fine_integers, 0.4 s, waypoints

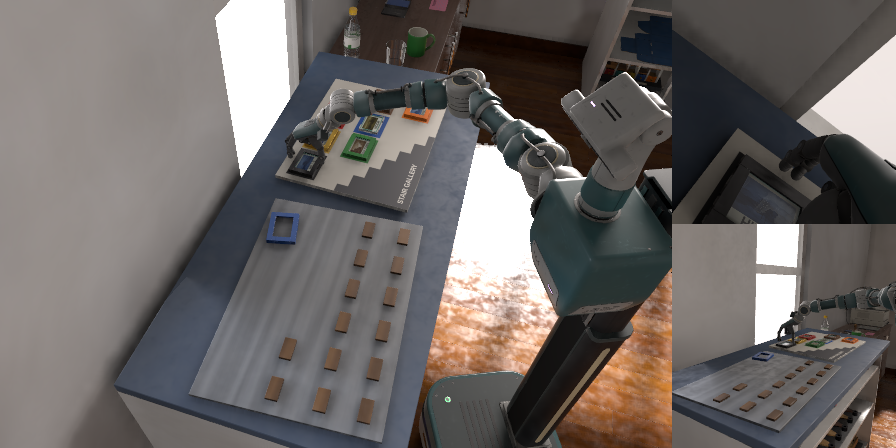R 534 -615 44, 0 0 -100, 90 -45 -1, 80, tips 15 -1 125, 24 94 126, 6 95 126, -10 40 66, -22 39 60. Base. Camera 602 616 1144, -8 -65 -75, -99 11 1
53393,-61515,4353,-26658,-16509,4,8018,1523,-69,12460,2372,9439,12562,563,9459,12602,-991,4030,6595,-2166,3905,5993,0,0,0

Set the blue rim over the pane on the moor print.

54300,-58454,6988,-26446,-16921,81,9600,1533,-982,12399,2364,10405,12441,617,10390,12530,-1031,4034,6597,-2088,3908,5917,7,-29,0
